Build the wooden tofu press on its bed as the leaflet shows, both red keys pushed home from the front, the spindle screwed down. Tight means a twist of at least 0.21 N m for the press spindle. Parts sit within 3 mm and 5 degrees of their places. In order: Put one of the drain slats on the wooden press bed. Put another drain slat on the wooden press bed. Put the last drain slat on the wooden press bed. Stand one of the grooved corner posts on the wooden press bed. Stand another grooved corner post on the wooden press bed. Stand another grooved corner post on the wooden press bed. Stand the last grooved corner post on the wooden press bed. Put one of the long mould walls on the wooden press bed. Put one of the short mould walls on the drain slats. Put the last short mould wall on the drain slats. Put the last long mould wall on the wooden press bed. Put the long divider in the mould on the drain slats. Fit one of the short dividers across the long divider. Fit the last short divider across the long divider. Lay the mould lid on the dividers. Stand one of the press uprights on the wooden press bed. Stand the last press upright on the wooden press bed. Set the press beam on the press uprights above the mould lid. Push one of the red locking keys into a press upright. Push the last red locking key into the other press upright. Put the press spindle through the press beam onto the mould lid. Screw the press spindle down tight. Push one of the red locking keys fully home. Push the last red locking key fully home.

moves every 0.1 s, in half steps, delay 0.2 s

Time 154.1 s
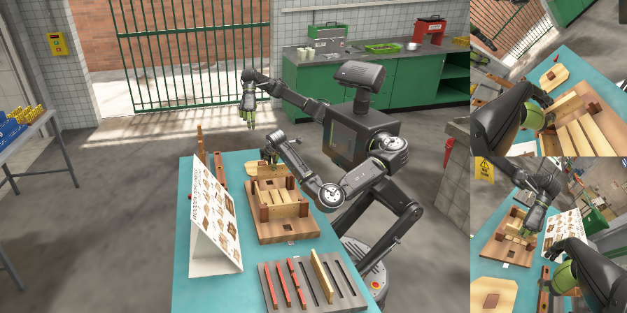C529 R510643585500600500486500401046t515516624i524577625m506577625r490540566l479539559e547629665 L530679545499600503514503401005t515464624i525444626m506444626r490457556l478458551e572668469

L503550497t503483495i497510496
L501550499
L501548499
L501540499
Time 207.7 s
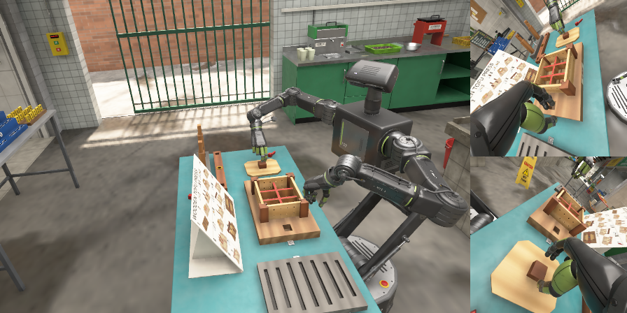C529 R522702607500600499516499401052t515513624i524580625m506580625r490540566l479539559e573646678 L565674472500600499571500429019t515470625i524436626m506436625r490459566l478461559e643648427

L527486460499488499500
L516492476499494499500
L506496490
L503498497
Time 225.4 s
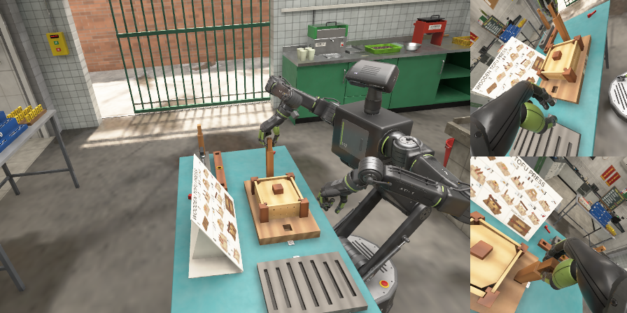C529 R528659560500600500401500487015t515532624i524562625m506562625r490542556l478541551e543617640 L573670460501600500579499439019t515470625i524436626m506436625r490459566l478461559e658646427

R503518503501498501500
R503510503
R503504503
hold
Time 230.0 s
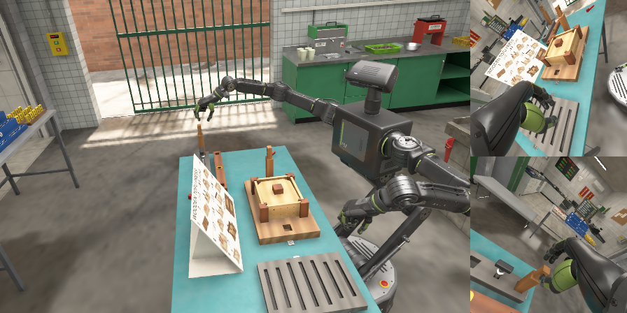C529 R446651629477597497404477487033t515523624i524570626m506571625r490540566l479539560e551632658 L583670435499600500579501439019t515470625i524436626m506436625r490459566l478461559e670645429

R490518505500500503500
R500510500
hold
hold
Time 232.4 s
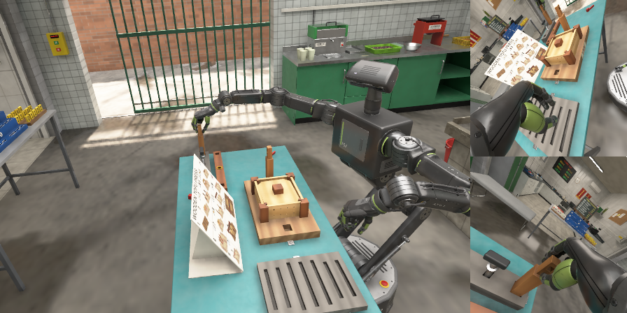C529 R440670632474596496404474487018t515528625i524561627m506562626r490540566l479539560e549638658 L584670435499600500579501439019t515470625i524436626m506436625r490459566l478461559e671645429

Rt502519494m500493497r500500497
R503484500t502517495r500500497l501500498
R501460501m499492497l501501498
R501436501r500500497l501501498
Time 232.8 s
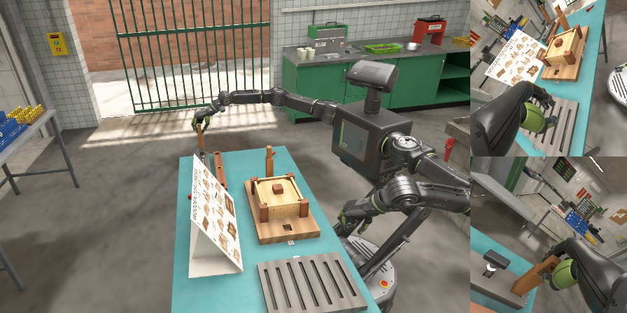C529 R440670632474596496404474487016t515531624i524561626m507562625r490540563l479539557e549638658 L583670435499600500579501439019t515470625i524436626m506436625r490459566l478461559e671645429

R503424500r500500497l500500498
R504424498
R505424497r500501497l500500498
R513424485e498466487
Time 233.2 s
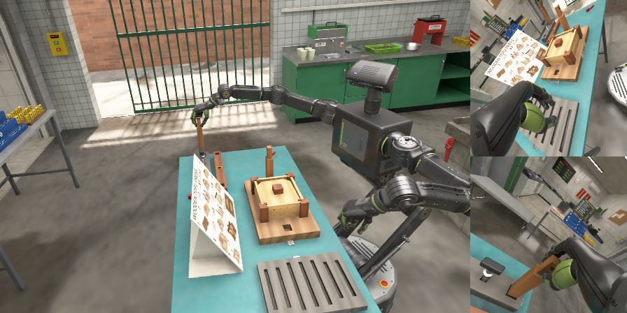C529 R440661632474596496404474487016t515530624i524561626m506561625r491540560l479540555e548635656 L583670435499600500579501439019t515470625i524436626m506436625r490459566l478461559e671645429

R525420466
R539420441m500493497r499501499l500501499
R552424423
R563436411
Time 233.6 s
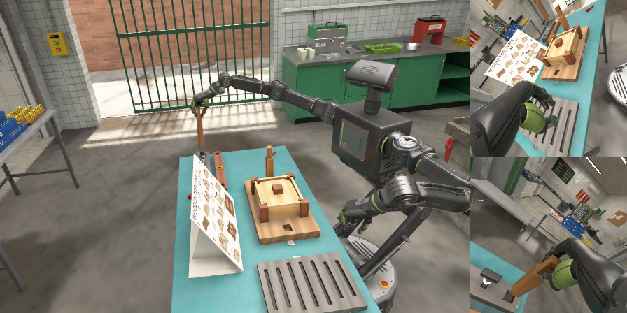C529 R442645630474596496404474487016t515530624i524561626m506561625r491541557l479540552e548628654 L583670435499600500579501439019t515470625i524436626m506436625r490459566l478461559e671645429

R568450402r500502499l500501499e507472495
R570466397e502476491
R570480394e498478485
R570488394e494478479
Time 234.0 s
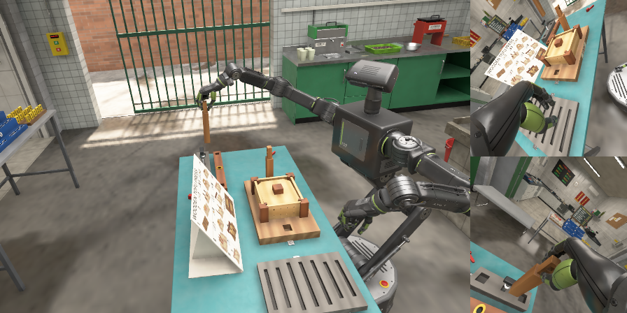C529 R455630610473596496405473487016t515530624i524560626m506561625r490542556l478541552e549623653 L584670435499600500579501439019t515470625i524436626m506436625r490459566l478461559e671645429

R571494392e493478475
R573496394e488474465
R573496394e488472457
R573496394e486470447
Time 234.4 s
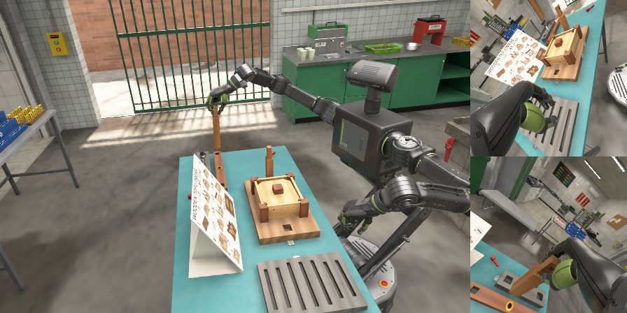C529 R470627587473596497405473487016t515530624i524560626m506561625r490543556l478542551e548618649 L583670434499600500579501439019t515470625i524436626m506436625r490459566l478461559e671645429

R572498395e485468441
R570496397e486466434
R572496395e488466426
R572498395e492468418
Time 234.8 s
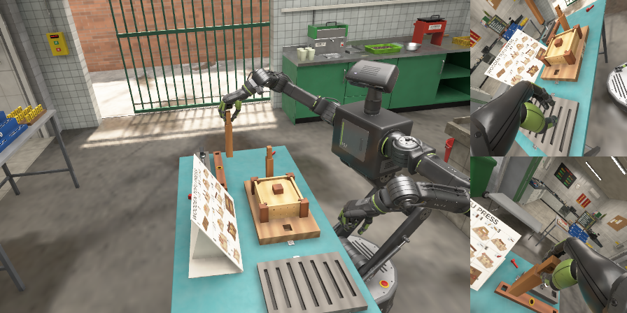C529 R484627566473596497404473487016t515530624i524560626m506561625r490543556l478542551e545611639 L584670434499600500579501439019t515470625i524436626m506436625r490459566l478461559e671645429

R573498394e497468409
R572496395e503470406
R570496397e508472403
R570500399e514476400
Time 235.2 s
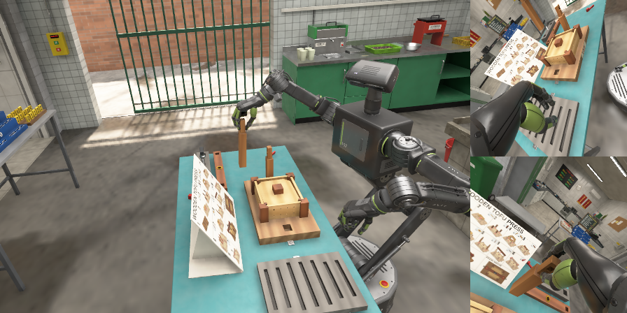C529 R501628540474596497404473487016t515530624i524560626m506561625r490543556l478542551e543604621 L584671434499600500579501439019t515470625i524436626m506436625r490459566l478461559e671645429

R570502399e519482397
R570510397e525488394
R569520398e529498395
R567536404e531508399
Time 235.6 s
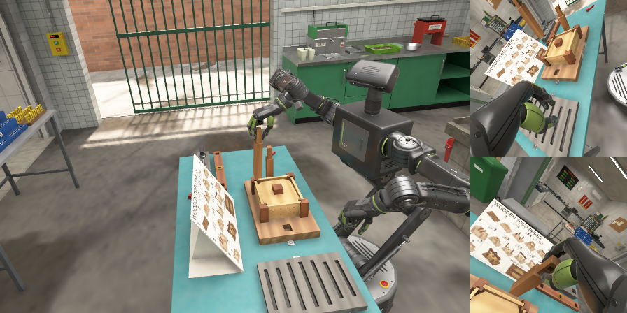C529 R514628520474596497404474487016t515530624i524560626m506561625r490543556l478542551e546599599 L584670434499600500579501439019t515470625i524436626m506436625r490459566l478461559e671645429

R563552411e530520403
R555568420e527528412
R550580429
R538580445
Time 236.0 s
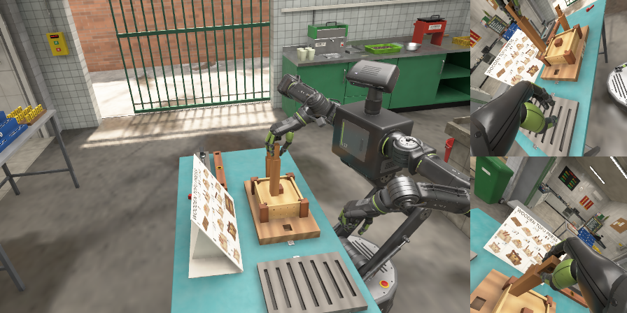C529 R529634497474597497404474487016t515530624i524560626m506561625r490543556l478542551e552600576 L584671434499600500579501439019t515470625i524436626m506436625r490459566l478461559e671645429

R526574464497498500500e497558452
R515556484
R507540498
R502518504
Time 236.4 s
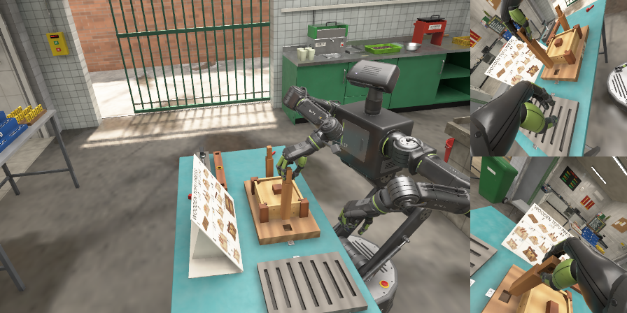C529 R538651483474596497404474487016t515530624i524560626m506561625r490543556l478542551e555610563 L584671434499600500579501439019t515470625i524436626m506436625r490459566l478461559e670645429

R502506504
hold
hold
hold
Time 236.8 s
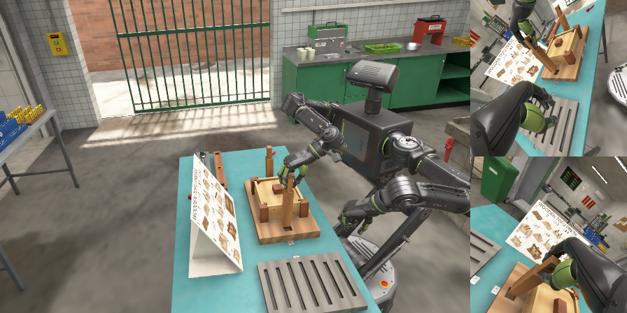C529 R539659481474596496404474487016t515530624i524560626m506561625r490543556l478542551e554614561 L584670434499600500579501439019t515470625i524436626m506436625r490459566l478461559e671645429

R500496503
hold
hold
hold
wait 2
